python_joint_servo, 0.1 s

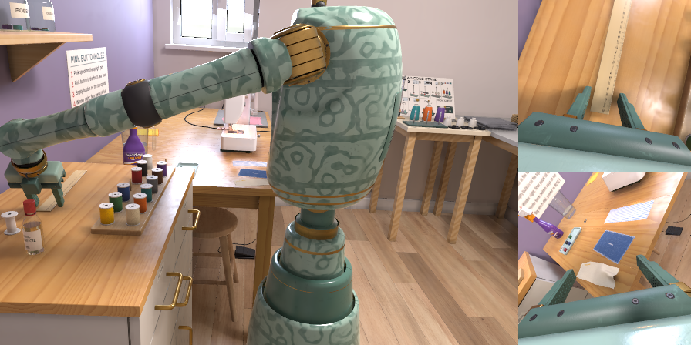R joints -43 64 -44 128 83 88 123, 184 -348 834, 84 -23 -49, -45 -80 -40, 110. L joints 73 28 -80 24 -91 77 -103, 631 320 857, 17 -42 -89, -92 -39 1, 48. Torso joints 363. Base. Camera -103 1052 1278, 25 -91 -33, -96 -28 6
right.servo_j([-0.743, 1.115, -0.763, 2.232, 1.450, 1.533, 2.144])
right.gripper.move(0.110)
left.servo_j([1.279, 0.484, -1.399, 0.427, -1.585, 1.346, -1.801])
left.gripper.move(0.048)
torso.move(0.363)
base.move(0.000, 0.000, 0.000)

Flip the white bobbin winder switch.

right.servo_j([-0.742, 1.115, -0.763, 2.233, 1.452, 1.532, 2.143])
left.servo_j([1.276, 0.468, -1.397, 0.397, -1.583, 1.344, -1.815])
